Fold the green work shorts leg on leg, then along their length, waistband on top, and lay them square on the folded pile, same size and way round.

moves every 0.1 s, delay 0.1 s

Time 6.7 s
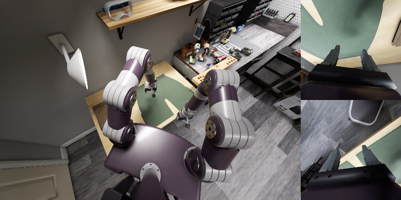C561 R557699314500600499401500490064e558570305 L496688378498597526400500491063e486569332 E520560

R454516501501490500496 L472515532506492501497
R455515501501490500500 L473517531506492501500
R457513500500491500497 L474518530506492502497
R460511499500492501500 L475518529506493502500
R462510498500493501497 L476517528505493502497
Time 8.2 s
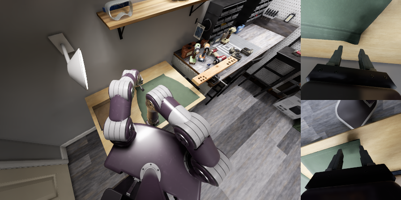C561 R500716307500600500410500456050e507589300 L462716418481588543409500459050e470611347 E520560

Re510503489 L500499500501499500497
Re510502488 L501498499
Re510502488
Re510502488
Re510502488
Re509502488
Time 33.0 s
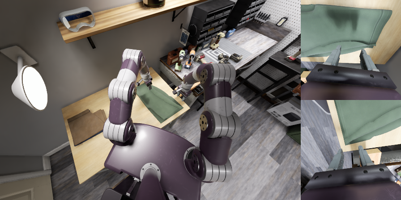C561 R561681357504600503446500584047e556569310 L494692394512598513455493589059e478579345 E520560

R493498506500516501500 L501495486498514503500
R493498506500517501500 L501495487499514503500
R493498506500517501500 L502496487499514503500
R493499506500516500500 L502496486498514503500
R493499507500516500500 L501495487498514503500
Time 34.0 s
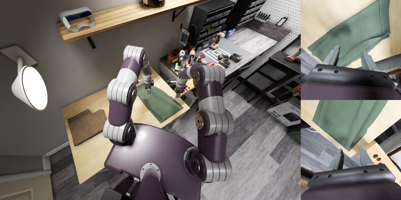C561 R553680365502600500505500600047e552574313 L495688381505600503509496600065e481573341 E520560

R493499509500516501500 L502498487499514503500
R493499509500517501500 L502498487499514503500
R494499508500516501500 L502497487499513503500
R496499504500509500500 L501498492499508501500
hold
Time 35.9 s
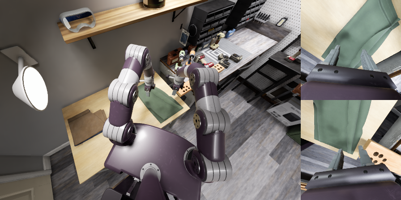C561 R550680370500600500535500594047e550579316 L496688374500600500534500594065e485570339 E520560

B505481530
B507474540
B509468549
B510463557
B512459564
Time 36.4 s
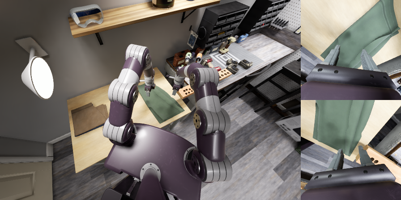C561 R550680371500600500535500594047e551579316 L497688374500600500534500594065e485570339 E520560

B513456570
L500499499 B514453574
B515450578
B516449580
B516449580
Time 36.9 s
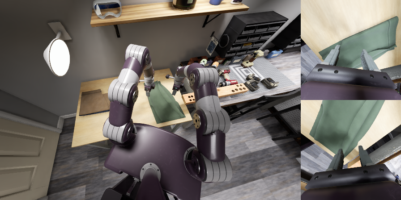C561 R550680371500600500535500594047e551579316 L497688374500600500534500594065e485570339 E520560

B516450579
B515451577
B514453573
B513456568
B511461561
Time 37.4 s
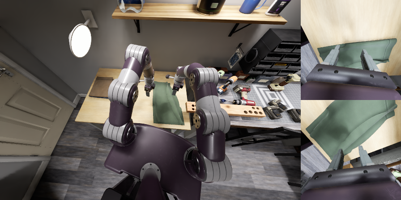C561 R549680371500600500535500594047e550579316 L496688374500600500534500594065e484570339 E520560

B510466554
B508471546
B506476537
B504483526
B503490516
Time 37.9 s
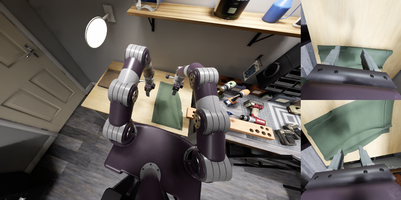C561 R549680370500600500535500594047e550579316 L496688374500600500534500594065e484570339 E520560

hold
hold
hold
hold
hold
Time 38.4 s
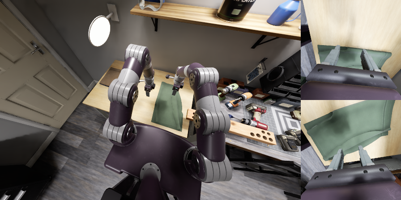C561 R549680370500600500535500594047e550578315 L496688374500600500534500594065e484570339 E520560

R501501499500500500503
R499509500500498500500
R497518500500496500504
R497524501500496500500
R497527502501495500506
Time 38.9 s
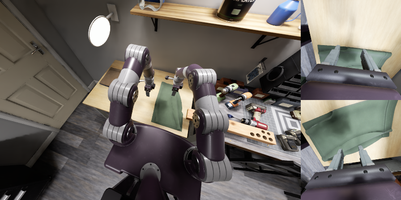C561 R549684371500600500532500595047e550582317 L496688374500600500534500594065e484570339 E520560

R496530501501494500500
R496532501500493500503
R496532501501493501500
R496531501501493501500
R496530501501492500500
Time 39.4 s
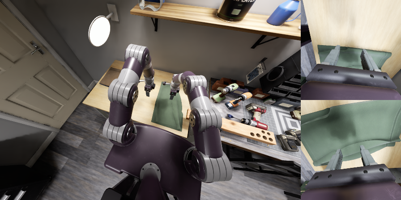C561 R547701372500600500521500598056e549596321 L496688374500600500534500594065e484570339 E520560

R497528501501492500504
R497526500501494500500
R497524500501495500500
R497521500
R498518500
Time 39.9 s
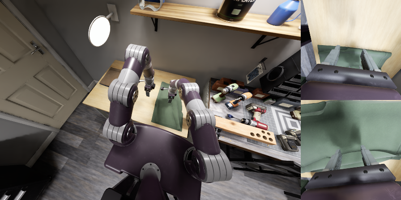C561 R545717373500600500509500600060e547611322 L496688374500600500534500594065e484570339 E520560

R499515500
R499512500
R499509499
R499507499
R500504499
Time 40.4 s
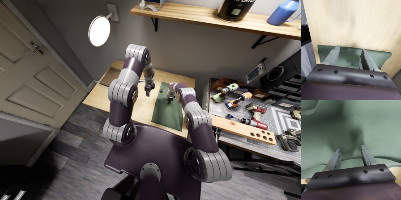C561 R544725373500600500508500600060e547620322 L496688374500600500534500594065e484570339 E520560

hold
hold
hold
R505499498
R510499498
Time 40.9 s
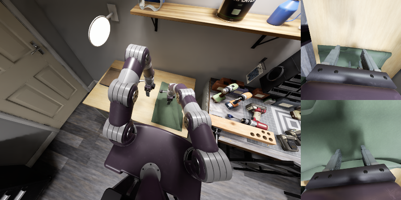C561 R544726373500600500508500600060e547621322 L496688374500600500534500594065e484570339 E520560

R512499498
R511499497
R512499497
R512499497
R513500497
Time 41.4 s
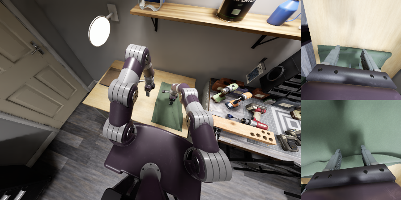C561 R550726373500600501508499600060e550620322 L496688374500600500534500594065e484570339 E520560

R513500497
R514499497
R514499497
R514499498
R514498498
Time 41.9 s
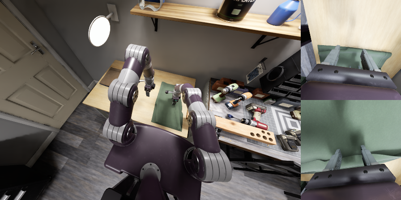C561 R557727372500600500508500600060e555620322 L496688374500600500534500594065e484570339 E520560

R514498497
R515499497
R515499497
R514499497
R514499497
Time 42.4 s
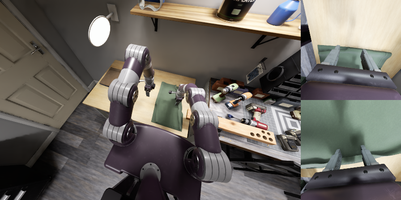C561 R565726371500600500508500600060e559619321 L496688374500600500534500594065e484570339 E520560

R514499497
R513499497
R513499496
R513499496
R514498496
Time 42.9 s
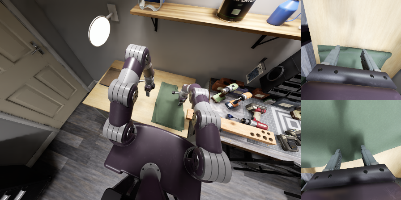C561 R572726370500600500508500600060e564619321 L496688374500600500534500594065e484570339 E520560

R513497495
R512496495
R508495496
R503493497
R500488496
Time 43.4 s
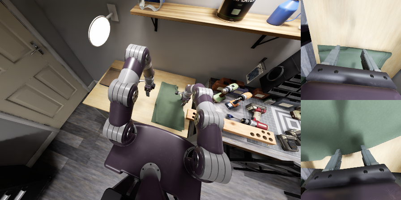C561 R578725368500600500508500600060e568617320 L496688374500600500534500594065e484570339 E520560

R498484494
R497480491
R497479490
R498486493
hold
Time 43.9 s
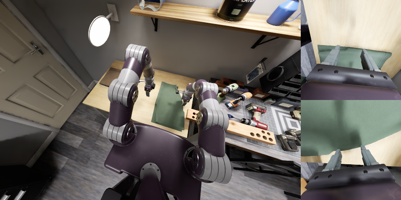C561 R577716365500600501508499600060e568606320 L496688374500600500534500594065e484570339 E520560

R500499499
hold
hold
hold
R497499497500502499500 L508505497
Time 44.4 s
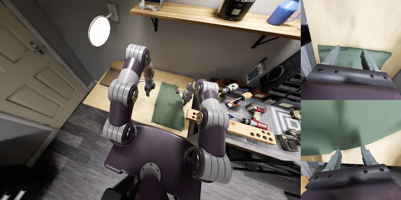C561 R577716365500600500508500600060e567605320 L496688374500600500534500594065e484570339 E520560

R494499496499504498503 L516512495500500500503
R492499496499505498500 L520517494
R492499495500506497500 L522519494
R491500494500507496500 L523521494500499500500
R491500492499507496505 L523522494
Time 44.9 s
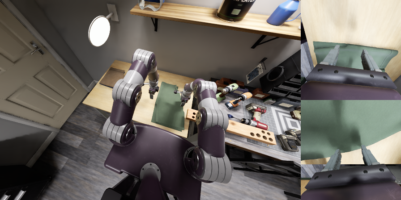C561 R573716363504600500517500599063e564603320 L506696372500600500534500594068e490576340 E520560

R492500492499507496500 L522523494
R492501491499508496500 L520523494501499500503
R493502489499508496500 L516523495
R493502489499506497500 L512523496
R494504487499504498500 L509524496
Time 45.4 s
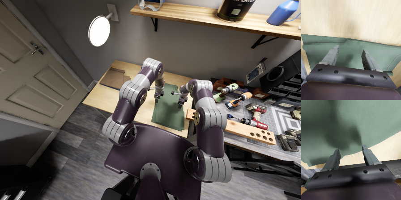C561 R569717359511599497531500595068e559602320 L516709369499600500533501595071e499588341 E520560

R494508485499501499503 L506524497
R495510486500500500500 L505522497
R496511487500500500500 L504519498
R498510492 L502516498
R499509497 L500512499
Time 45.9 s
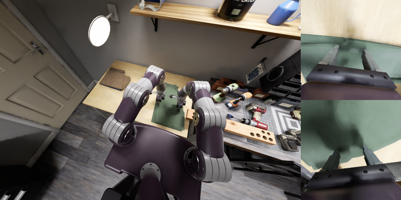C561 R566722352512599496533500595071e557603320 L519722368499600500533500595071e503600342 E520560

R499507499 L500510499
R499506499 L500508500
R500505499 L499506499500500500497
R500505499 L500504499
R500504499 L500503499
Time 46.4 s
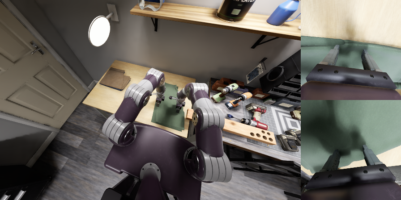C561 R566726352512599496533500595071e557607320 L519727368499600500533500595068e503606342 E520560

R500503499500500500497
hold
hold
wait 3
R500502499500500500496 L499501499500500500496
R500503499500500500490 L499501499500500500490
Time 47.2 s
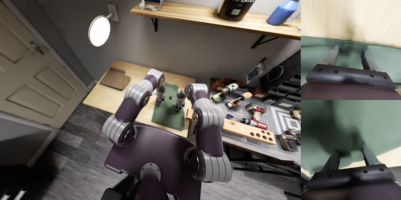C561 R566727353512599496533500595068e557609321 L520727369500600500533500595068e504606342 E520560

hold
R500502497499500500497
hold
hold
L499501498
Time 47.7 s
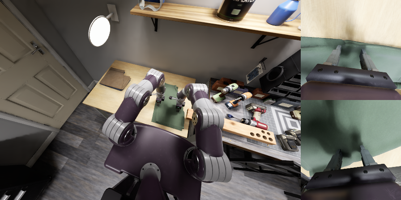C561 R566727353512599496533500595056e557609321 L519727369500600501533499594058e503606342 E520560

hold
hold
R500503498499500500503
hold
R500502498500500499497
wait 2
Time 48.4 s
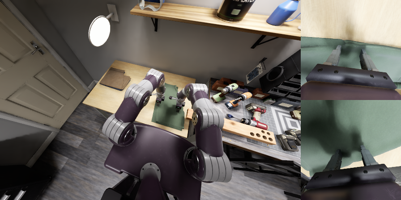C561 R566727353512599497533499595059e557609321 L519727369500600501533499594058e503606343 E520560

hold
hold
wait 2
R500503498499500500503
hold
R500502498500500500497
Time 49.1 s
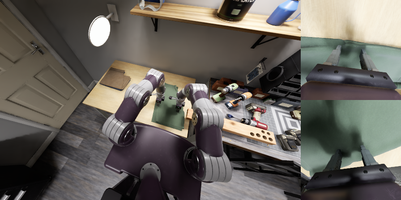C561 R566727353512599496533500595059e557609321 L519727369500600501533499594058e503606343 E520560

hold
hold
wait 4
R500503497499500500503
hold
hold
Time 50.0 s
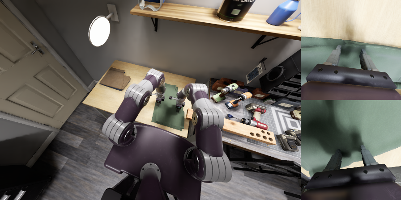C561 R566727353512599496533500595059e557609321 L519727369500600501533499594058e503606342 E520560

R500502498500500500497
hold
hold
hold
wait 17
R500503498499500500496 L499501498499500500493
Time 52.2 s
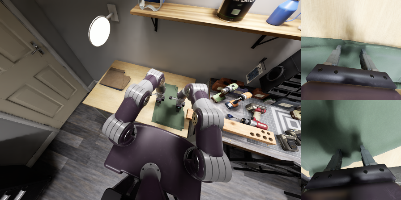C561 R566727353512599497533499595056e557609321 L519727369500600501533499594058e503606342 E520560

hold
R501502497499500499497
hold
R500503498500500500496 L500501499500500500494
hold
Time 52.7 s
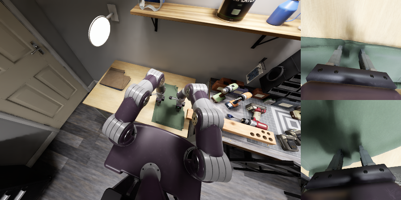C561 R566727353512599496533499595047e557609321 L520727369500600500533500594046e503606342 E520560

hold
R500502498499500500493 L499501498500500500494
hold
hold
hold
